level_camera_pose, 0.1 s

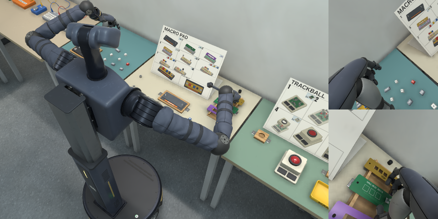R 348 1201 991, 0 100 0, 62 0 78, 32, tips 15 14 108, 16 79 109, 6 43 74, -10 40 65, -22 39 59. L -315 974 1343, 0 100 0, -72 0 -69, 72, tips 15 12 123, 15 -105 124, 6 -44 75, -10 -40 66, -22 -39 60. Base. Camera 1236, -1 78 62, 100 1 0
R587800498500600500562500578032t500500500i500500500m500500500r500500500l500500500 L421744586500600500428500431072t500500500i500500500m500500500r500500500l500500500 B500500500

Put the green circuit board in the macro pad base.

R587802498500600500563500578032t500501499i500499500l501500501 Li500500501
